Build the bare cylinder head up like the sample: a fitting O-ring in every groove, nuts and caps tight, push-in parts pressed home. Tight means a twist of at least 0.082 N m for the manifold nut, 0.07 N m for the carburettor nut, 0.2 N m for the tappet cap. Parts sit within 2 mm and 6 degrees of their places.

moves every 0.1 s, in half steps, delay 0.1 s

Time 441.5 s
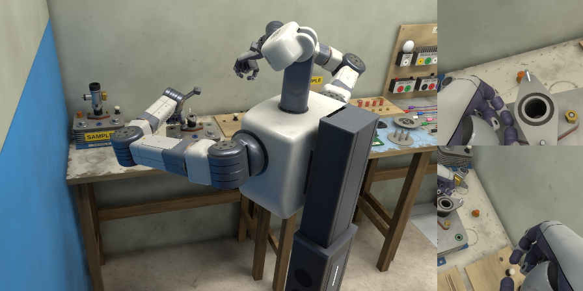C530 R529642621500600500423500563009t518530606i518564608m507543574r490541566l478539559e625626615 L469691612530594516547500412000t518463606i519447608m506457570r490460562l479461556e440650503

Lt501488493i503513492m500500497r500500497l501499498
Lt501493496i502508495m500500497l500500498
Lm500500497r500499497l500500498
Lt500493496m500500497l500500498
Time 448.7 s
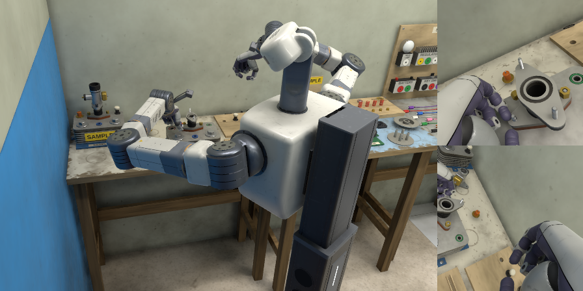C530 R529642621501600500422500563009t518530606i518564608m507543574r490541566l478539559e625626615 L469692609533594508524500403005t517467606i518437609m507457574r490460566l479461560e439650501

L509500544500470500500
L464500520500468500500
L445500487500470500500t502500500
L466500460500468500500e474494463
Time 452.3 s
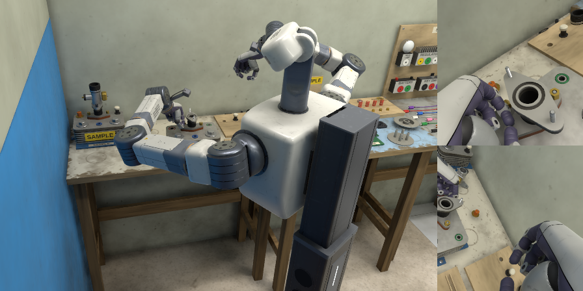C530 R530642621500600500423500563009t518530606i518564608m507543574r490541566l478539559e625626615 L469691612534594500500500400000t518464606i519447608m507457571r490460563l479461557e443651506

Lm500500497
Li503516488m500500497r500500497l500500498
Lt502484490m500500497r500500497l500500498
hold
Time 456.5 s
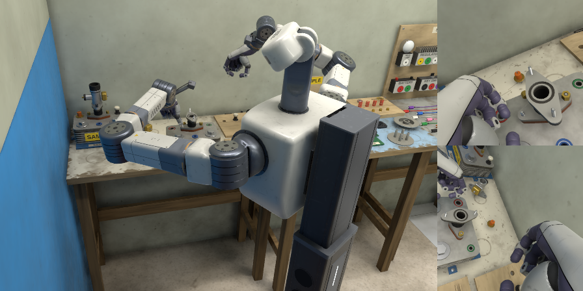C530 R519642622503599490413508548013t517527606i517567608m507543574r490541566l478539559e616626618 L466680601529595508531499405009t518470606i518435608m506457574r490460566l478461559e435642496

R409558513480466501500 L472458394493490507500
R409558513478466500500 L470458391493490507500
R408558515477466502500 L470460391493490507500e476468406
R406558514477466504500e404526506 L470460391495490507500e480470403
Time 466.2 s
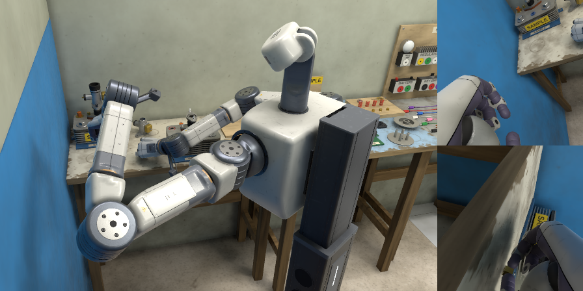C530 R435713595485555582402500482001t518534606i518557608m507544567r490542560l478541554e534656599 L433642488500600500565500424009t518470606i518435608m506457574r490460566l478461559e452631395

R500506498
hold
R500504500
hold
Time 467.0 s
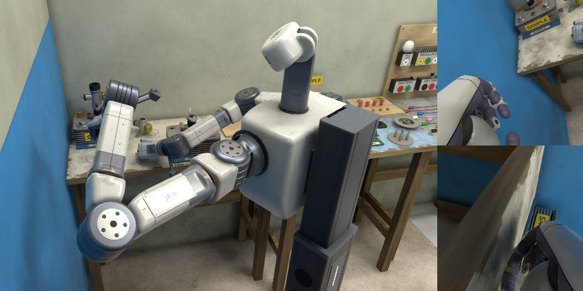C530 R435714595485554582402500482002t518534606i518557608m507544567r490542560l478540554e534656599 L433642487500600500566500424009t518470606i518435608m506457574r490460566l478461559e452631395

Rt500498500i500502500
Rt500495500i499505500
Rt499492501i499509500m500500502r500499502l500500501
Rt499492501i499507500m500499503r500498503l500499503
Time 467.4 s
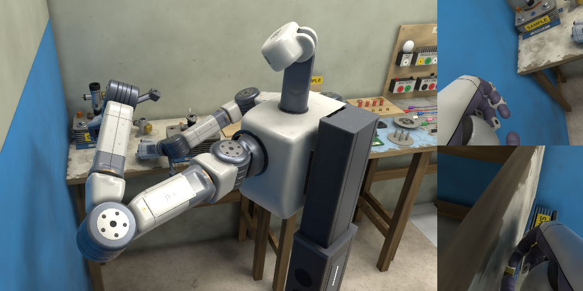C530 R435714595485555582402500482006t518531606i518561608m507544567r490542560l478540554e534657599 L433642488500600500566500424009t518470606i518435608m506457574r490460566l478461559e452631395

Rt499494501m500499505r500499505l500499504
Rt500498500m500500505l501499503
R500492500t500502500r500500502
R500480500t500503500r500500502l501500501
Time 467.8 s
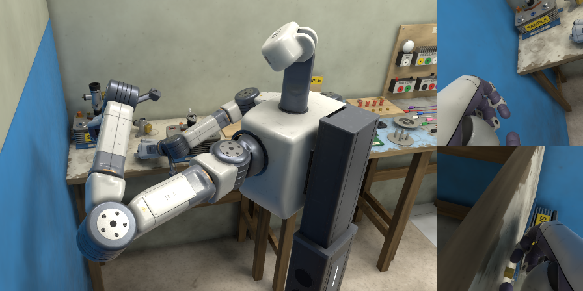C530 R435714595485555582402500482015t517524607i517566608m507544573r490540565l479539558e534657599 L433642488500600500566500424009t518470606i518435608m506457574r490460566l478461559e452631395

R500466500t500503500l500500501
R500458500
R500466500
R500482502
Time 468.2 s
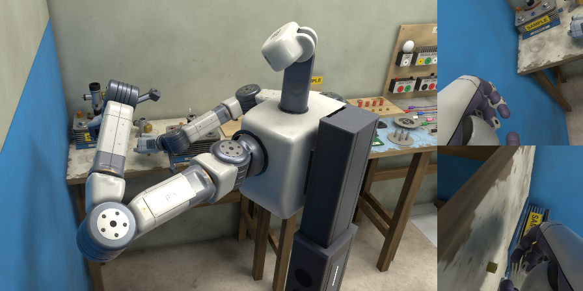C530 R435708595485555582402500481013t517527607i517566608m507544574r490540566l479539559e534654600 L433642488500600500565500424009t518470606i518435608m506457574r490460566l478461559e452631395

hold
hold
hold
R500484500500500502500e499486504 L501486504500502500500t500502500i500499500
R502464500495502503500e501476508 L500478514500504500500
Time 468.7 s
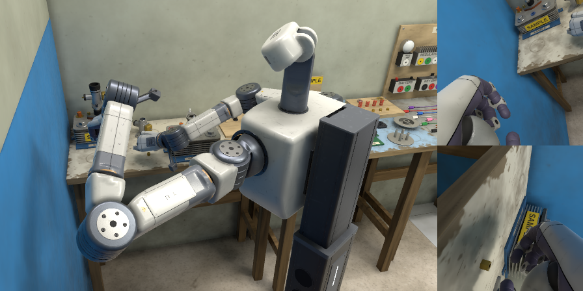C530 R435706595485555582402500482012t517528607i517566608m507544574r490540566l479539559e534653600 L433642488500600500566500424009t518470606i518435608m506457574r490460566l478461559e452631395

R511440504489506506500e515468521 L500488536500506500500
R525426508480510509500e529466531 L502512561500510500500
R546418516474512512500e551462545 L504536584500514500500
R567412522469514513500 L502550594500516500500
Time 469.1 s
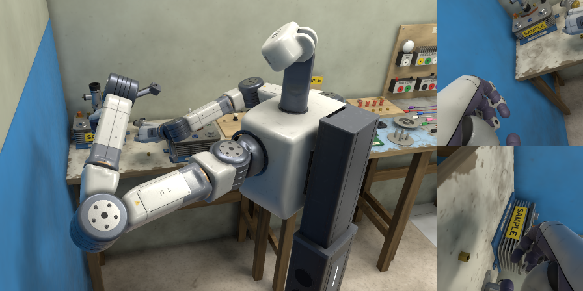C530 R438696596485560579401495485012t517528607i517566608m507544574r490540566l479539559e537647604 L433641494500600500562500422011t518472606i518434608m506457574r490460566l478461559e446629401

R587418527470518511500 L503558600500516500500e454490565
R594428530470518511500 L503560600502516500500e455498571
R600436531470520511500 L503560600502516500500e457504576
R604438532468520509500 L503564600502516500500e459510582
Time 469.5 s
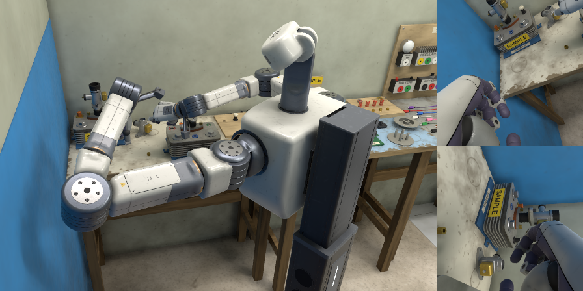C530 R453680600487574566401485498012t517528607i517566608m507544574r490540566l479539559e553640615 L433651514500600499553499415011t518472606i518434608m506457574r490460566l478461559e437627414

R602440532468522507500 L501560600502516500500e464512581
R604440532468522507500 L501560602500518500500e467514588
R604440532468522507500 L501560602500518500500
R604442532469522505500 L503560600502516500500
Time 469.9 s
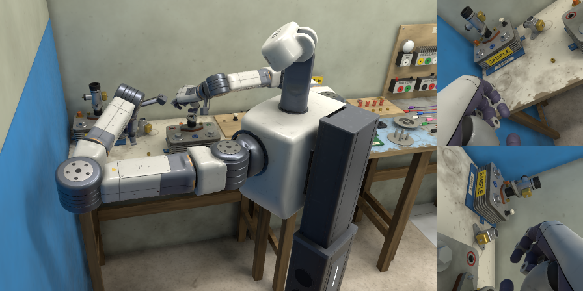C530 R475668606491586550403480516012t517528607i517566608m507544574r490540566l479539559e574636622 L434664534501600499542499409011t518472606i518434608m506457574r490460566l478461559e429630432

R604440534469524503500 L503562600502516500500
R604440532471524503500 L501560600502516502500
R604440532471526501500 L501560600502516502500
R602442534469526501500e596472484 L501560600502516500500
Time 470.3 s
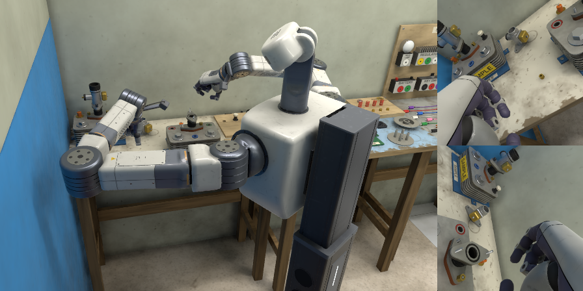C530 R496656612494594533408482535012t517528607i517566608m507544574r490540566l479539559e595632623 L434676555500600499531499405011t518472606i518434608m506457574r490460566l478461559e425635450

R602440534470524499500 L501560600502518500500
R600444531472524497500 L501560600502518500500e511524591
R591454528474522498500 L501560600502516500500
R577468525478518498500 L500560595502514500500
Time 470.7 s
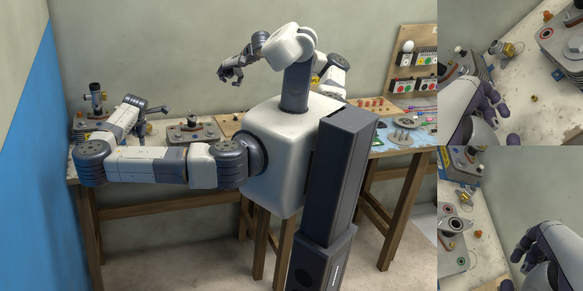C530 R517644617498599514416491554012t517528607i517566608m507544574r490540566l479539559e614628619 L435689575501600500519500402011t518472606i518434608m506457574r490460566l478461559e426641469

R555490520484514497500 L500558581502514500500
R534508512489510496500 L499554563502512500500
R515512505 L497544538502508500500
L499536520500506500500
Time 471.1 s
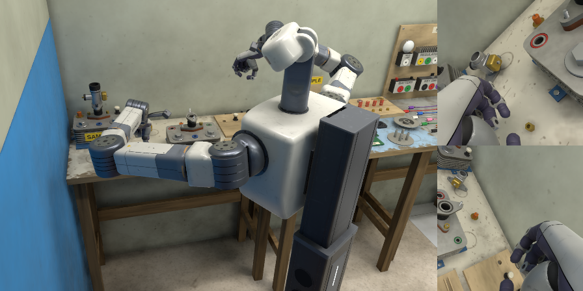C530 R529641621500600501422499563012t517528607i517566608m507544574r490540566l479539559e623628615 L436701592501600500509500400011t518472606i518434608m506457574r490460566l478461559e431647485

L499520508
hold
hold
hold
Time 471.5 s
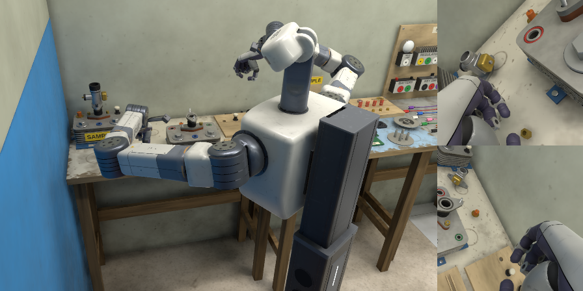C530 R530642621500600500423500563012t517528607i517566608m507544574r490540566l479539559e624628615 L435706594501600500507500400011t518472606i518434608m506457574r490460566l478461559e432650488

L500514498502494500500
L500530498502488500500
L500544498500488500500
L500544498500490500500
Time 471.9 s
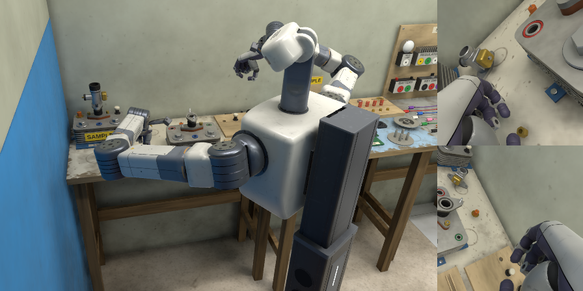C530 R530642621500600501423500563012t517528607i517566608m507544574r490540566l479539559e624628615 L435709594501600501512501401011t518472606i518434608m506457574r490460566l478461559e433651488

L500536500e504508503
L498522500e502502502
L500510500e502500502
Le500500500
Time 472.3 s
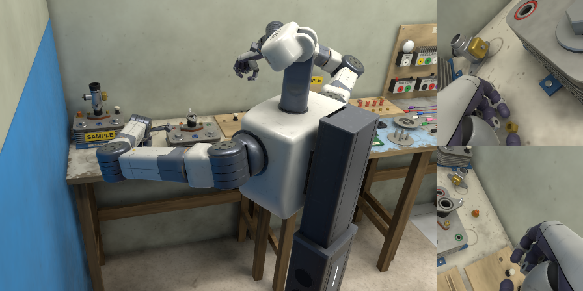C530 R530642621500600501423500563012t517528607i517566608m507544574r490540566l479539559e624628615 L435716594501600501515501401011t518472606i518434608m506457574r490460566l478461559e433653488

L500500500
hold
hold
Lt500495500i501505500
hold
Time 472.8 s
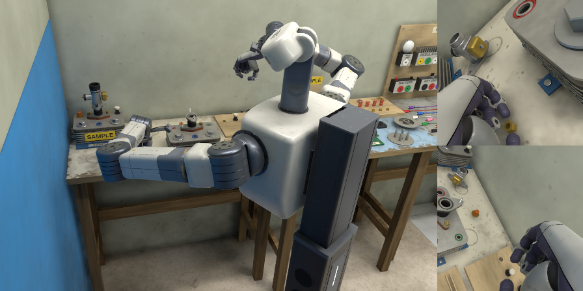C530 R530642621500600501423500563012t517528607i517566608m507544574r490540566l479539559e624628615 L435716594501600501515501401011t518472606i518434608m506457574r490460566l478461559e433653488

Li500505500
Li500505500
Lt500499500i500505500
Lt500498500i501505500
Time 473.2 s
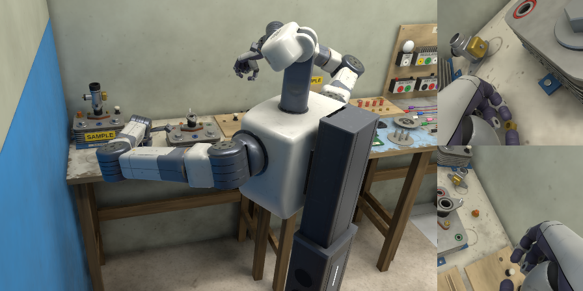C530 R530642621500600501423500563012t517528607i517566608m507544574r490540566l479539559e624628615 L435716594501600501515501401004t518467606i518440608m506457574r490460566l478461559e433653488

Li500501499
Lt500499499i500502498
Lt501497498i501505497m501500498r500500497l501500498
Lt501495497i502507497m501500497
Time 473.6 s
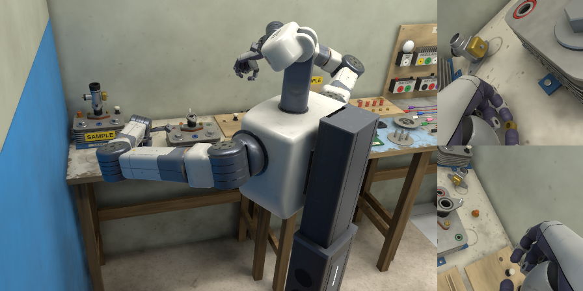C530 R530642621500600501423500563012t517528607i517566608m507544574r490540566l479539559e624628615 L435716594500600501515501401002t518466606i518442608m506457574r490460566l478461559e433653488

Li501506497m500500497r500500497l501499497
Lt500493498i501507497m500500497r500500497
Lm500500497r500500497l501500498
Lt500493497m500500497r500500497l500500498
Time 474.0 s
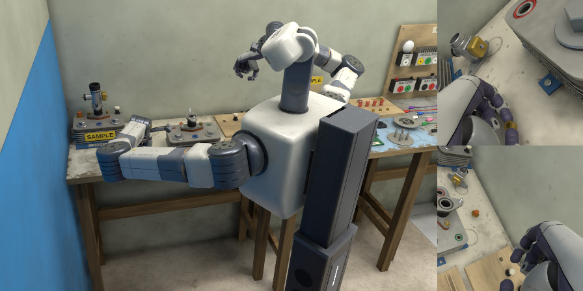C530 R530642621500600501423500563012t517528607i517566608m507544574r490540566l479539559e624628615 L435716594500600501515501401001t518466606i519443608m506457570r490460562l479460556e433653488

Lm500500497r500500497l500500498
L500500500
L500494500m500500497r500499497l500499498
L500488500
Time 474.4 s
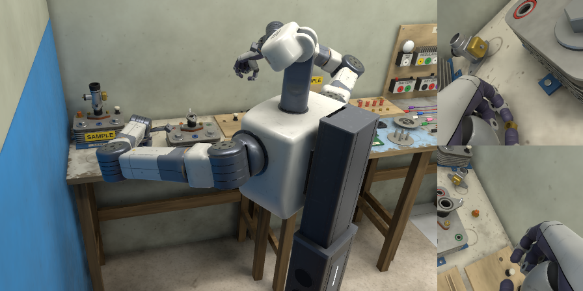C530 R530642621500600501423500563012t517528607i517566608m507544574r490540566l479539559e624628615 L435716594501600501515501401001t518466606i519443608m506457566r490460559l479460554e433653488

L500480500
L500478500m500499498r499499499l500499498
L500476500
L500478500
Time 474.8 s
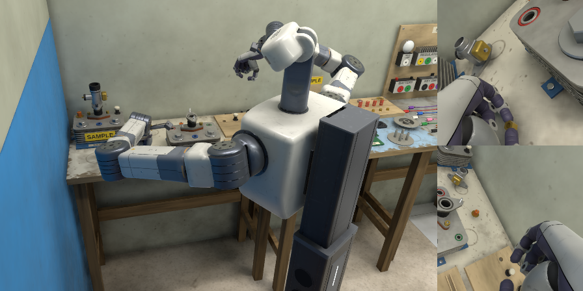C530 R530642621500600501423500563012t517528607i517566608m507544574r490540566l479539559e624628615 L435712594500600501515501401001t518466606i519443608m506457564r490459557l478459552e433652488

L500484500t501494497m500499499r500498499
hold
hold
hold
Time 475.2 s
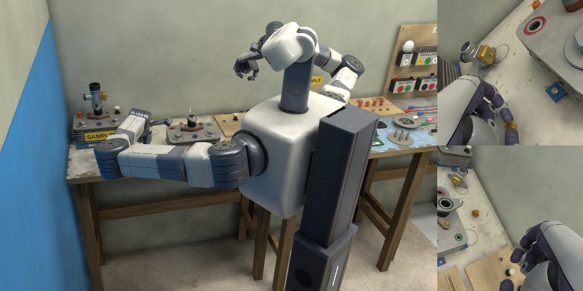C530 R530642621500600501423500563012t517528607i517566608m507544574r490540566l479539559e624628615 L435709594500600501515501401002t518466606i519443608m506455562r490457556l478458551e432651488

L504486503
L507468505502498500500
L522448512502496500500
L537438521
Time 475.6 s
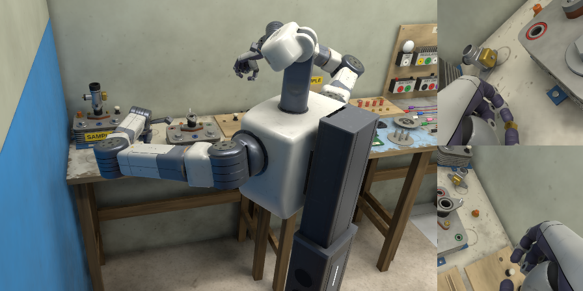C530 R529642621500600501423500563012t517528607i517566608m507544574r490540566l479539559e624628615 L436706594501600501515501401002t518466606i519443608m506455562r490457556l478458551e432649488

L561432533500494500500
L578432544502492502500
L589438550502492502500
L593442550502492500500e532468564
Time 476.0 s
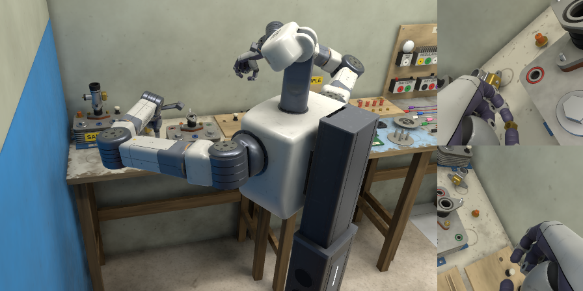C530 R530642621500600501423500563012t517528607i517566608m507544574r490540566l479539559e624628615 L447693600500600502519502402002t518466606i519443608m506455562r490457556l478458551e434644494

L587450547502492500500e535468565
L576462541502494500500e535476557
L552490529502496500500e527492541
L530516515500496500500
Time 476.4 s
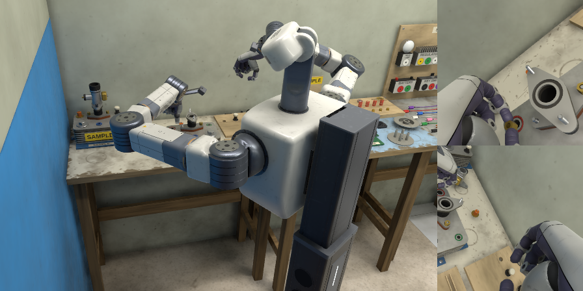C530 R530642621500600501423500563012t517528607i517566608m507544574r490540566l479539559e624628615 L464683610499600503524504403002t518466606i519443608m506455562r490457556l478458551e441638507

L509526506
L502520500
L500510500
hold
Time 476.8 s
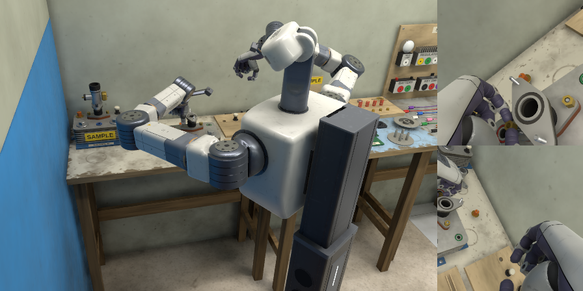C530 R529642621500600501423500563012t517528607i517566608m507544574r490540566l479539559e624628615 L468687612499600503526504404002t518466606i519443608m506455562r490457556l478458551e443640510

hold
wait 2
L500502500
L500506498502500500500
L500508498
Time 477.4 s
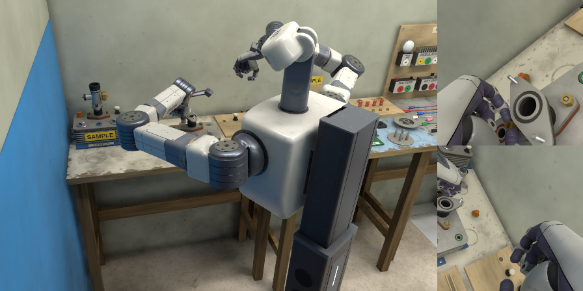C530 R530642621500600501423500563012t517528607i517566608m507544574r490540566l479539559e624628615 L468687612499600503526504404002t518466606i519443608m506455562r490457556l478458551e443640510

L498508498
L498510500
L500510500
L500510500
